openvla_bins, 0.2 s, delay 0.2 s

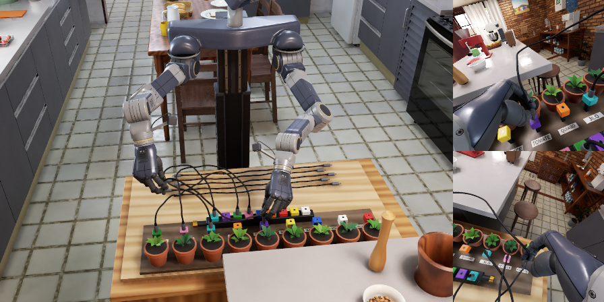R -191 104 1381, 32 70 64, -10 70 -71, 0, tips 16 40 124, 24 50 125, 7 57 126, -10 42 57, -22 41 52. L 120 194 1449, -37 87 34, -10 -40 91, 0, tips 17 -39 124, 23 -52 125, 6 -55 126, -10 -42 58, -22 -41 53. Base. Camera 1125, -2 -83 -56

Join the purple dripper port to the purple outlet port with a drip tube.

128 128 128 128 128 128 0 128 128 128 128 128 128 128 128 128 128 128 128 128 128 128 128 128 130 127 143 107 0 128 128 128 128 128 128 128 128 128 128 128 128 128 128 128 128 128 128
